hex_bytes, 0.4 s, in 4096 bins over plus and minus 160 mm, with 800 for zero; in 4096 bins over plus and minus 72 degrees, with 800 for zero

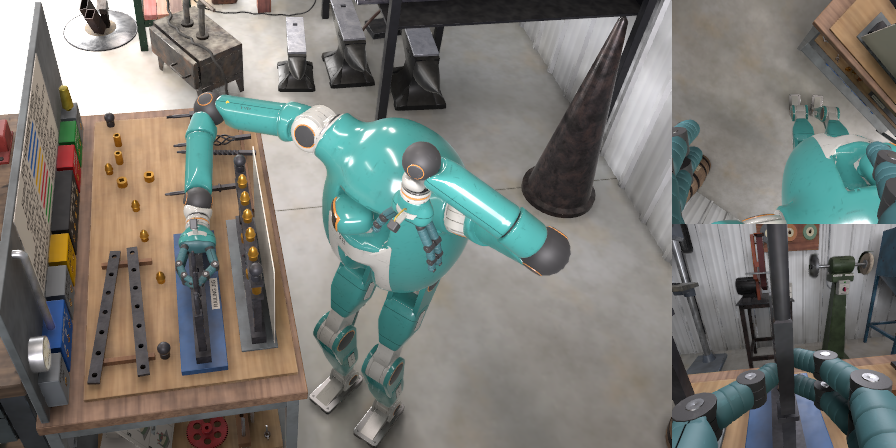R -251 1434 1122, 10 15 -98, -100 0 -10, 5, tips 0 -10 144, 12 11 146, -12 12 146. L 211 1170 1031, 0 100 0, -78 0 63, 126, tips 0 75 145, 12 -74 147, -12 -74 147. Base. Camera 2446, 4 73 68, 100 -6 0

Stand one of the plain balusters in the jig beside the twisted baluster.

7BC80180C800800800FFF8007F980D8007FF7F38007FA7F3800800800800800800000800800800800800800800800800800800800
